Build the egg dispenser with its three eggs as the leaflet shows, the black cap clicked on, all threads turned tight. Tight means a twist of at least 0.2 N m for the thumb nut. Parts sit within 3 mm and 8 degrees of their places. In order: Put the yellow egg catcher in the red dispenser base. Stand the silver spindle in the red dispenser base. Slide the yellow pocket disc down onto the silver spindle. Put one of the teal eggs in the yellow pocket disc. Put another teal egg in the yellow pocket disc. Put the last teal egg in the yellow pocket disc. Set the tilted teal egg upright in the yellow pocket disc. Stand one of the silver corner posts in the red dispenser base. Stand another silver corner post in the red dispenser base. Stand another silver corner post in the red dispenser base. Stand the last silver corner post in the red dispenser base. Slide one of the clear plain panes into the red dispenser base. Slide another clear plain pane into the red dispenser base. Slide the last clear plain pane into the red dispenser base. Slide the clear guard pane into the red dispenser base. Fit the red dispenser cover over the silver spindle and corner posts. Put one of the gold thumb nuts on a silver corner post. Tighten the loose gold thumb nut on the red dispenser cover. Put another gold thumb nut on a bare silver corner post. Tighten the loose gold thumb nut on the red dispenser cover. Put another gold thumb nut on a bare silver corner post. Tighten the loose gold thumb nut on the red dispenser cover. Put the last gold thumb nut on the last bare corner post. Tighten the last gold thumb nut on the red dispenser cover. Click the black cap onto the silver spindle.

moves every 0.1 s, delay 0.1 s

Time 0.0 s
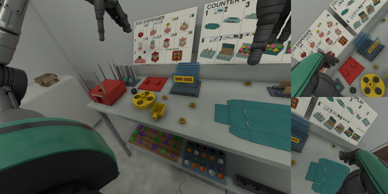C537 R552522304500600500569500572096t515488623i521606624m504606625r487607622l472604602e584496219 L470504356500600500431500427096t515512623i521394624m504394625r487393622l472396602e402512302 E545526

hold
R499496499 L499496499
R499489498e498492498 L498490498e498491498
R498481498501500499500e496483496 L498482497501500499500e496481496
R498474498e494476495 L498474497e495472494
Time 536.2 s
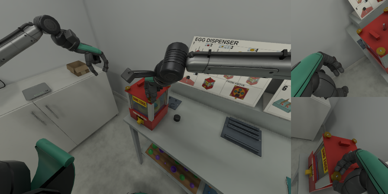C541 R501571329495600503482496598019t514531624i523565625m506565625r490542559l478541554e586517264 L441553363501600500438501421031t515476625i524430625m506430625r490459566l478461559e383534278 E525534

R499499502499555502500t503509498i499495499m500496499
R499499503498556502500t503503499i500499500m500501500r500500501e451506519
R499499503498548501500t503500500i500502500m500503500l500500501
R498500502499511499500t505500500i500503500m500504500
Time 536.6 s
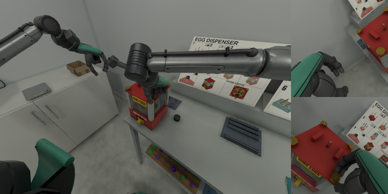C541 R501570330495600504557500582020t509529624i523564625m507563624r490542559l478541553e569516270 L441553363501600500438501421031t515476625i524430625m506430625r490459566l478461559e383534278 E525534

R499501501501471498500t503501500i500503500
R501500499502450498500i500501500
R501500497502445498500e545506484
R501500497502444498500t501503499
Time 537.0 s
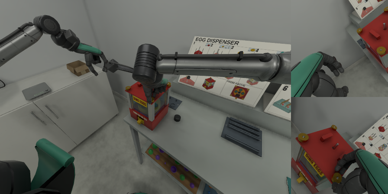C541 R501571330496600504531497595025t513527624i523567625m507566624r490542559l478541554e574518269 L441553362501600500438501421031t515476625i524430625m506430625r490459566l478461559e383534278 E525534

R500500498502444498500
R499499499502447498500e526516488
R500499499502450499500
R501499499502451499500
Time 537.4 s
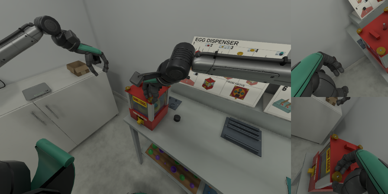C541 R501571329497600504454495589023t514529623i523567625m507567624r490542559l478541554e588523263 L441554363501600500438501421031t515476625i524430625m506430625r490459566l478461559e383534278 E525534

R501498499502452499500t499500500m500499500
R500498499502452499500t501501501i500497500m500502501r500498507l501498506
R501499499502449499500i500496500
R501500500502446499500t501502501e467514518
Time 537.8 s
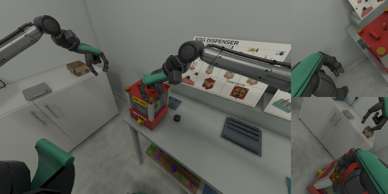C541 R501571328497600504405496530023t514529624i523566625m506568625r490541563l478539557e588533264 L441553363501600500438501421031t515476625i524430625m506430625r490459566l478461559e383534278 E525534

R501500500502445498500t501500500i501500500m500499500
R501499500502453499500t501505498i500498499m500497499r500500499l500500499e457492518
R500499500501474499500t501511496i499496498m500494498r500500497l501500497
Rt501513496i499495498m500494498
